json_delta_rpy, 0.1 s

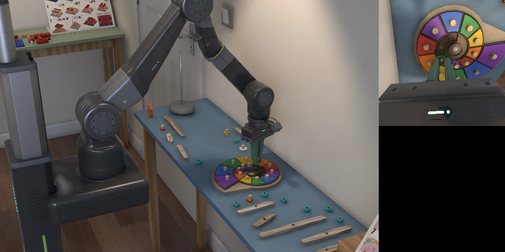R 567 -71 60, 0 0 -100, -95 -30 0, 11. Base. Camera -278 -1510 981, 35 83 -44, 92 -39 -2

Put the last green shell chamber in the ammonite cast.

{"arm": {"position": {"x": 0.0, "y": 0.0, "z": -2.0}, "grip": 0.00}}
